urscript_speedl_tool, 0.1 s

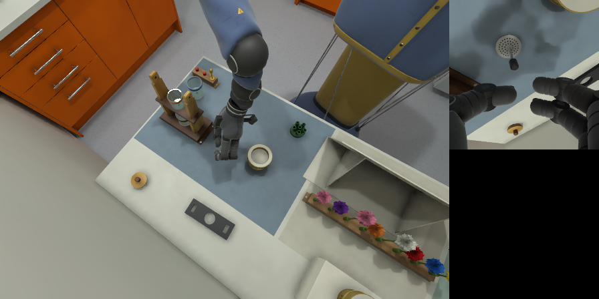R -49 696 241, -32 88 -34, 26 -27 -93, 18, tips 0 -21 159, 15 19 160, -15 19 160. Base. Camera 782, -4 94 33, 100 4 0

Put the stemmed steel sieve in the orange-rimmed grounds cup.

speedl(in_tool([0.050, -0.051, -0.039, 0.00, 0.00, 0.00]), a=5)
rq_move(225)
set_thumb([0.000, 0.000, 0.000])
set_index([0.000, 0.000, 0.000])
set_middle([0.000, 0.000, 0.000])
set_base([0.000, 0.000, 0.00])
